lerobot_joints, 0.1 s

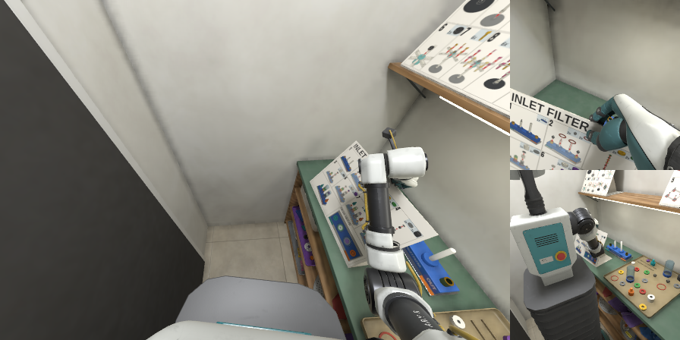R joints 23 21 105 -11 -99 78, 511 -421 254, 38 8 -92, 20 -98 -1, 2, tips 15 36 125, 25 54 127, 6 52 124, -10 40 64, -21 39 58. Torso joints 442. Base. Head 5 47. Camera 71 3 724, 68 7 -73, 9 -100 0
{"j1.pos": 23.0, "j2.pos": 20.9, "j3.pos": 105.2, "j4.pos": -11.0, "j5.pos": -98.9, "j6.pos": 78.3, "grip.pos": 2, "thumb_x.pos": 15.4, "thumb_y.pos": 36.4, "thumb_z.pos": 124.6, "index_x.pos": 24.8, "index_y.pos": 54.4, "index_z.pos": 126.7, "middle_x.pos": 6.2, "middle_y.pos": 51.6, "middle_z.pos": 123.9, "ring_x.pos": -9.7, "ring_y.pos": 40.2, "ring_z.pos": 64.2, "little_x.pos": -21.1, "little_y.pos": 38.9, "little_z.pos": 58.3, "t1.pos": 441.5, "forward.pos": 0.0, "left.pos": 0.0, "turn_left.pos": 0.0, "pan.pos": 5.3, "tilt.pos": 46.9}

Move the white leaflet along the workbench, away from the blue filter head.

{"j1.pos": 23.1, "j2.pos": 20.2, "j3.pos": 105.6, "j4.pos": -11.8, "j5.pos": -99.3, "j6.pos": 77.9, "grip.pos": 0, "thumb_x.pos": 16.4, "thumb_y.pos": 54.4, "thumb_z.pos": 117.6, "index_x.pos": 21.4, "index_y.pos": 42.2, "index_z.pos": 121.9, "middle_x.pos": 6.1, "middle_y.pos": 47.4, "middle_z.pos": 121.7, "ring_x.pos": -9.7, "ring_y.pos": 40.2, "ring_z.pos": 61.2, "little_x.pos": -20.0, "little_y.pos": 38.8, "little_z.pos": 56.3, "t1.pos": 441.5, "forward.pos": 0.0, "left.pos": 0.0, "turn_left.pos": 0.0, "pan.pos": 5.3, "tilt.pos": 46.9}
